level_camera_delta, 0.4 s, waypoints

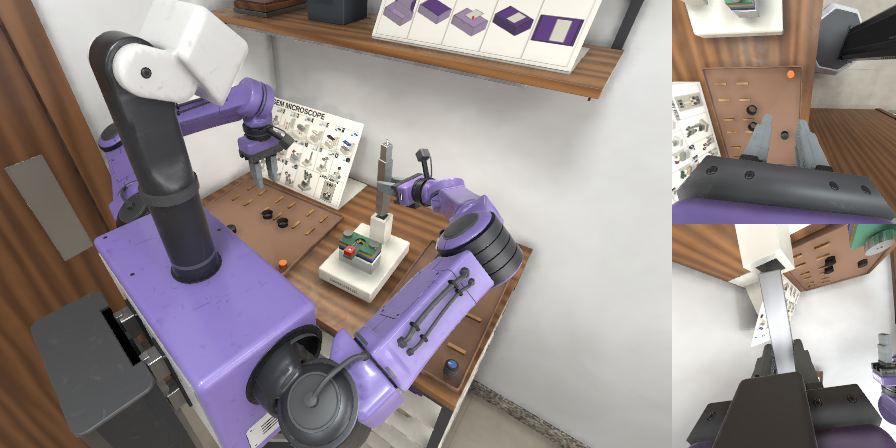R 134 572 848, -56 35 75, -80 1 -60, 28. L -182 532 814, 0 100 0, -72 0 -69, 34. Base. Camera 812, 0 64 77, 100 0 0

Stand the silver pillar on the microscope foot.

R504499497500462500472 L500500500 B500500500
